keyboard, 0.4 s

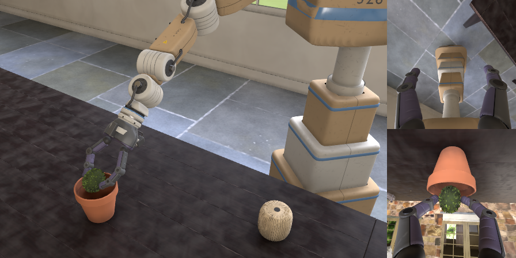R -222 557 638, -47 67 -58, 78 0 -63, 43, tips 0 -34 146, 0 26 147. L 591 341 809, 0 100 0, -98 0 -19, 126, tips 0 75 146, 0 -74 147. Camera 667, 0 55 84, 100 -1 0

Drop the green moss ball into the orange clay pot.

R> d6 r33 w10 z41 thumb 0 -22 0 index 0 25 0
